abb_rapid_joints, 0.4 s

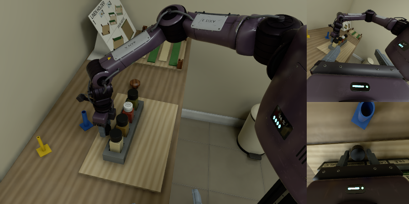R joints 74 50 -107 65 -59 3 -54, 516 -402 33, 0 0 -100, -34 -94 0, 55. L joints 25 52 -21 113 -67 41 -113, 396 68 370, -18 -97 -16, -89 9 44, 110. Torso joints 824. Camera 473 238 805, -16 -70 -70, -99 16 7
T_ROB_R: MoveAbsJ [74.3,50.2,-107.0,64.6,-59.2,2.7,-53.5], vmax, fine, tool0;
T_ROB_R: g_MoveTo 55.4;
T_ROB_L: MoveAbsJ [25.3,51.9,-20.7,112.9,-66.9,40.9,-113.0], vmax, fine, tool0;
T_ROB_L: g_MoveTo 110.0;
Set_torso [824.3];

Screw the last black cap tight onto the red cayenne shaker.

T_ROB_R: MoveAbsJ [74.2,50.0,-106.9,64.4,-59.2,2.8,-53.6], vmax, fine, tool0;
T_ROB_R: g_MoveTo 51.4;
